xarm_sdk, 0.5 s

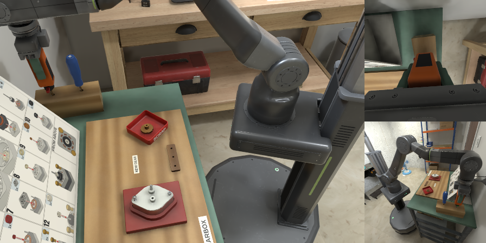R 718 169 1016, 0 0 -100, 42 -91 0, 42. Base. Camera 178 780 1564, 15 -67 -73, -98 -22 0
arm.set_servo_cartesian([718.0, 168.9, 1016.2, -179.9, 0.0, 24.7])
arm.set_gripper_position(323)
base.move(0.0, 0.0, 0.0)

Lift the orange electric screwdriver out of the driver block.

arm.set_servo_cartesian([708.9, 176.1, 1092.3, -180.1, 0.0, 24.7])
arm.set_gripper_position(245)
